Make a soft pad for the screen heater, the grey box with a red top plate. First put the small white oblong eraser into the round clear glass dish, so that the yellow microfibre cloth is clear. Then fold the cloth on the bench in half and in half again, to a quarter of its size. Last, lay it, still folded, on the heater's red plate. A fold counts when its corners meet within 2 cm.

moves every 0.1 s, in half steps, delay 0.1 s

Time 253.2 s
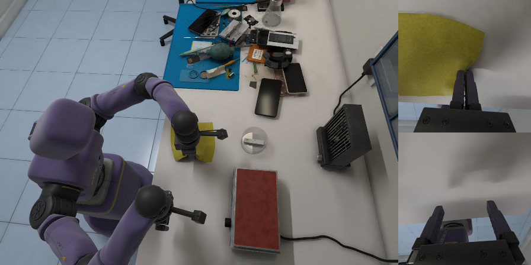C563 R467667270500600500489500401068e429644236 L482673316500600491498491400002e448642363

L496470541458500500500
L497476545458500500500
L496482547458500500500
L496494547463500499500
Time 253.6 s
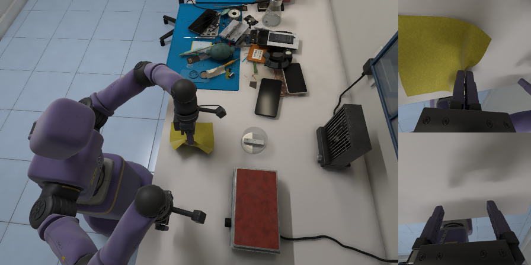C563 R467667270500600500489500401068e429644236 L482666324501592461498461408002e444646378

L496504549466500500500
L496514547470500502500
L497522545475500501500e471530539
L497524537482500499500
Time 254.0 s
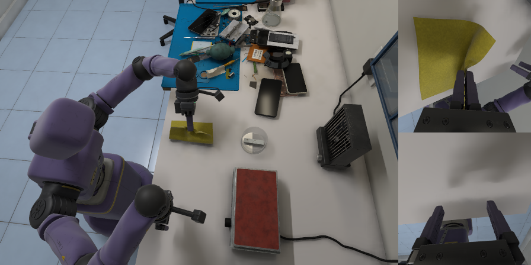C563 R467667270500600500489500401068e429644236 L482667335501578438498438422002e438654391

L498524529488500498500
L496522520494500500500
L496518513498500499510
L496510505
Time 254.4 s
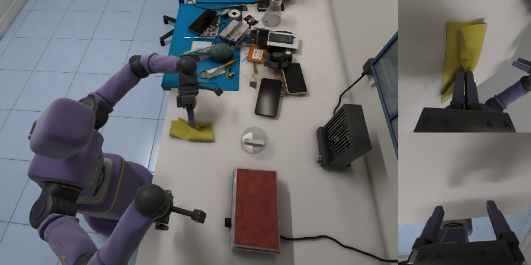C563 R467667270500600500489500401068e429644236 L482672342502571430498430429002e432659397

hold
L498500499
hold
hold
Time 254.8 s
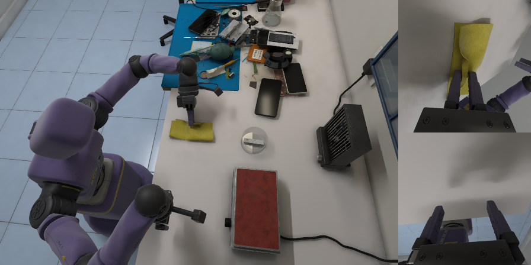C563 R467667270500600500489500401068e429644236 L482674343502571430498430429012e432659398

hold
hold
L497498497
L497496495
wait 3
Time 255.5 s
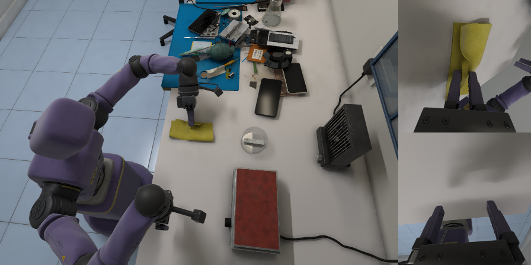C563 R467667270500600500489500401068e429644236 L482674342502571430498430429012e432659397

hold
L497490511
L498482520499502502500
L498486514e503484497
Le498480499
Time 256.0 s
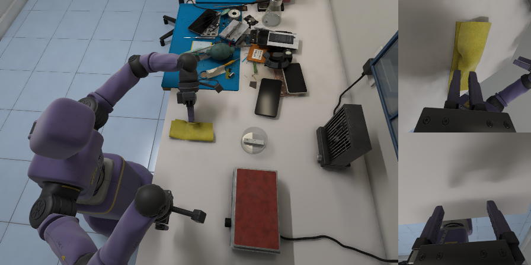C563 R467667270500600500489500401068e429644236 L482672345500571429498429429012e432659398

Le496482499
Re503502503 Le499480498
L498498499501500498522e497474495
L499490502504508495500e508476488
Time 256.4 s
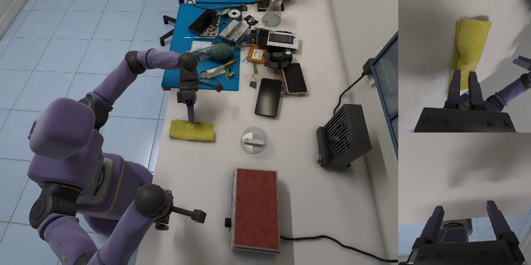C563 R467667270500600500489499401068e429644236 L482671345501571429498429429012e430654398

L500478506509520492500
L506470500514534488500
L511468491520550481500
L515472484523558478500
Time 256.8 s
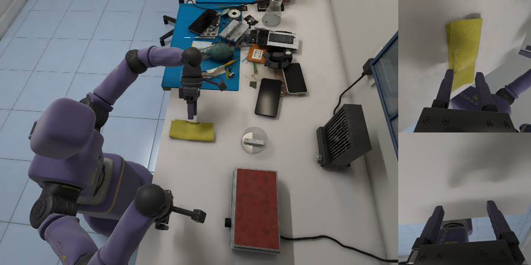C563 R467667270500600499489499401068e429644236 L483667346493576436478436426034e434649394

L516480480524560476500
L516488480524562476500
L516496482526562476500
L515502479526562476500
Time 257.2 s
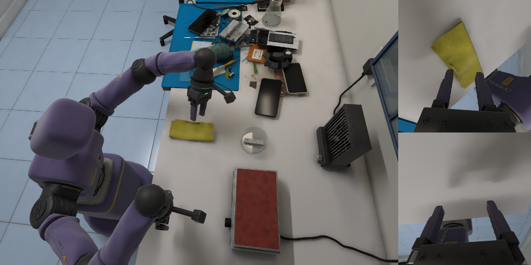C563 R467667270500600499489499401068e429644236 L488663343482588457435456438034e444642376

L516508480524562476500
L518512482524560476500
L517512484526560476500
L517518484523554478500
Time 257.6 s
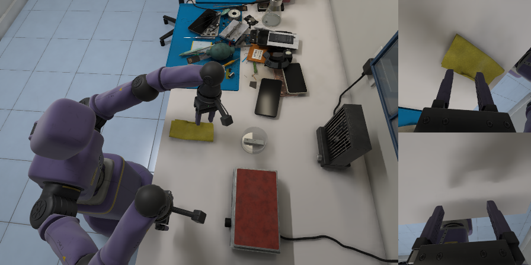C563 R467667270500600500489500401068e429644236 L493664339485597482407480470034e448639357

L516528488518546480500e505504476
L512534495515534486500e502502507
L506534502509522490500
L499524502504512495500
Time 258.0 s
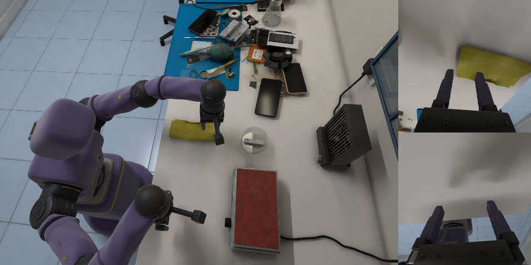C563 R467667270500600500489500401068e429644236 L498670336494600499400494499034e448639352

hold
hold
hold
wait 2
L491502503
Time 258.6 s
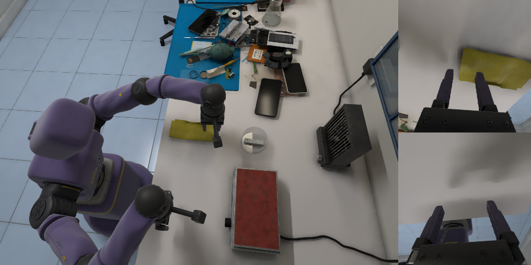C563 R467667270500600500489500401068e429644236 L498672337495600500400495502034e448639354

hold
hold
hold
L491504502500502500500
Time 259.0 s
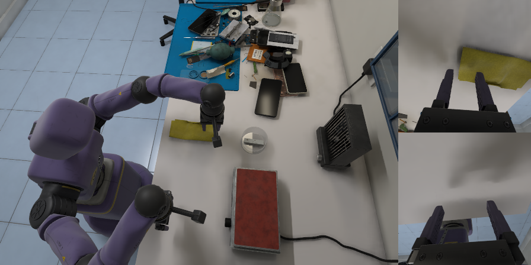C563 R467667270500600500489500401068e429644236 L498672337495600500400495502034e448639355

L491508502
L492510500501502498500
L492510500501504498500
L492510500498504499500
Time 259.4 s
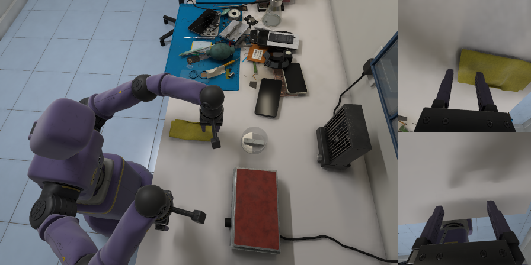C563 R467667270500600500489500401068e429644236 L498674337496600501400496504034e448639357

L491510502498504499500
L491510502
L492510500500502500500
L494512500
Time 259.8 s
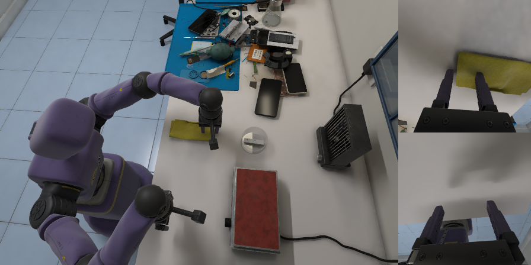C563 R467667270500600500489500401068e429644236 L497676337496600500400496506034e448639360

L496512501
L496510501
L496500501
hold
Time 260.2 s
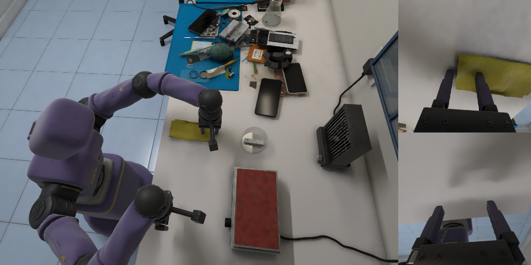C563 R466667270500600500489500401068e429644236 L497677336496600500400496506034e448640361

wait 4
L496502501
L496504501500500500492
hold
hold
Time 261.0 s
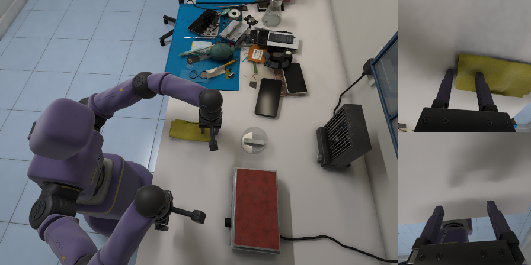C563 R466667270500600500489500401068e429644236 L497677336496600500400496506034e448640360

L496504501501500498492
hold
L498504501500500500492
hold
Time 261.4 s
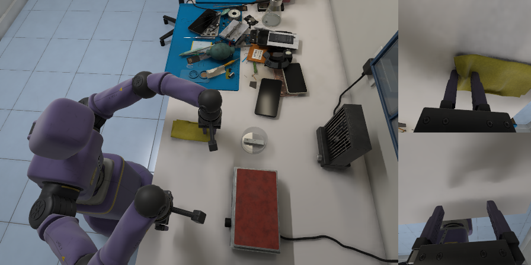C563 R466667270500600500489500401068e429644236 L497677336496600500400496506013e448640360

L498504501500500500495
hold
L496504501501500498497
hold
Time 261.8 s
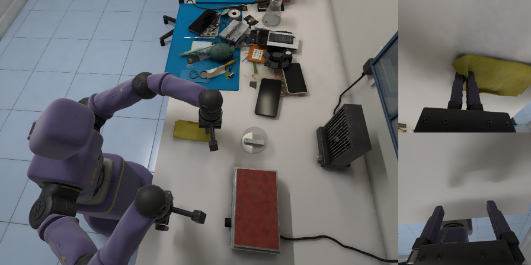C563 R467667270500600500489500401068e429644236 L497677336496600500400496506003e448640360

hold
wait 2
L493496502498500493500
L489484503498500485500
L482468503497500476500
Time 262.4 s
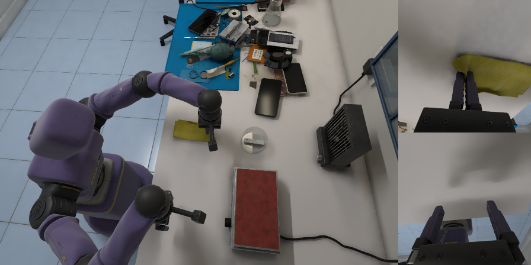C563 R467667270500600500489500401068e429644236 L497677336499600500400499506003e447639362

L476460503495498467500
L467460505494498463500
L458464506494500458500
L455472505494502458500
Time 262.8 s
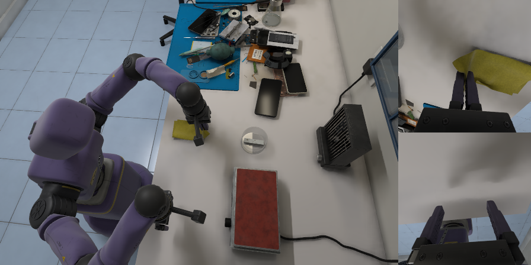C563 R466667270500600500489500401068e429644236 L492670337522597498403522505003e439633375

L451480504495502461500e466514559
L451490504494500463500e476530551
L450502506495500467500e482538545
L450512506497500470500e489544538
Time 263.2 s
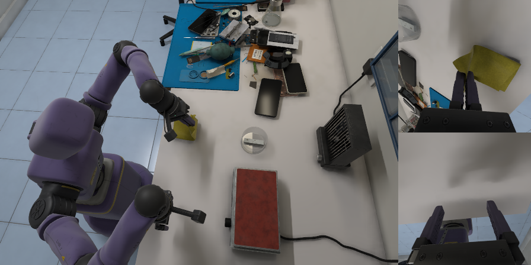C563 R466667270500600500489500401068e429644236 L482665338552585493415552504003e430635390

L452518507497498474500
L461522505497498480500
L470524503498500487500
L479524502500500494500
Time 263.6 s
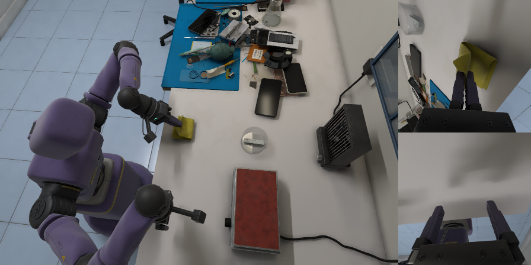C563 R467667270500600500489500401068e429644236 L472669339568573491427569502003e426642397

L483520501501500498511
L489510501
hold
hold
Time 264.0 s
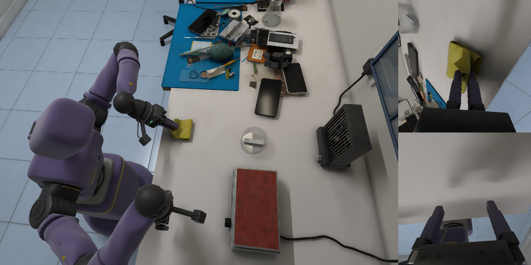C563 R467667270500600500489500401068e429644236 L468673340570570491429571502014e425644399

hold
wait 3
L501498498
hold
L501498498
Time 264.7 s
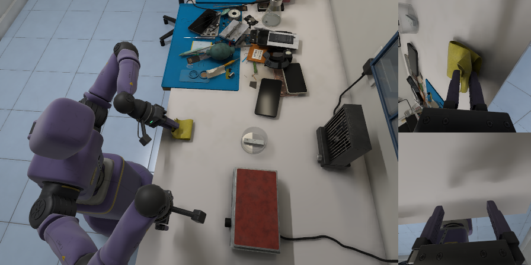C563 R467667270500600500489500401068e429644236 L469673340570571491429571502014e425644399

hold
hold
R498498514499490498468e503492509 L485490502502500509500
R499496533499478496500e507484519 L475480505503500518500
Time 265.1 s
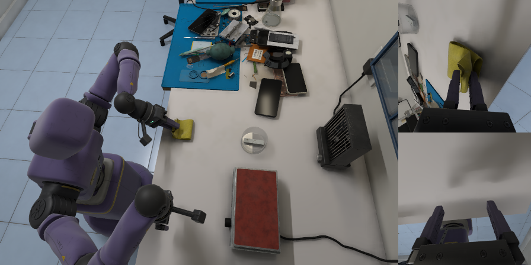C563 R467667270500600500490500401068e429644236 L469673340569571491428570502014e425644399

R500492554498464491500e508474529 L479468515503496524500
R504490572498452487500e507462540 L489460530504494528500e501496496
R504488583498444485500e507460548 L504454549502492530500
R503488589498440485500e514474552 L519454568498488529500
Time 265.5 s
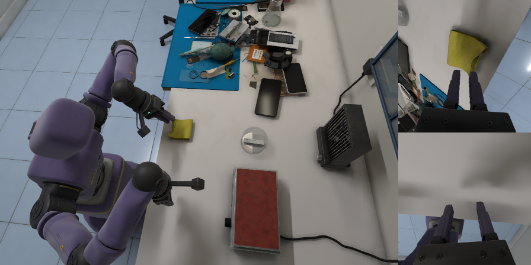C563 R468666284508600499520497402036e430638242 L465665345554584495416555502014e424642398

R502490590498440485500e521488556 L529464584494484521500
R503492589500440487500e521496556 L531478591492480514500
R503494589499438489500 L531484586493480510500
R501496588499438489500 L526486574495482509500
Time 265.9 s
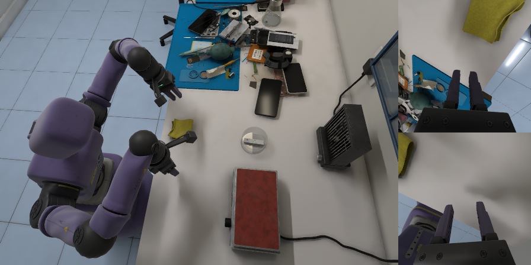C563 R469664304517598503562491422036e433633254 L472659363541591495409540488014e421644401

R500498585500438492500 L519490556496486505500
R500500585500438494500 L511494534497490503500
R498504583499438496500 L506496516
R499508579499440496500 L501498504
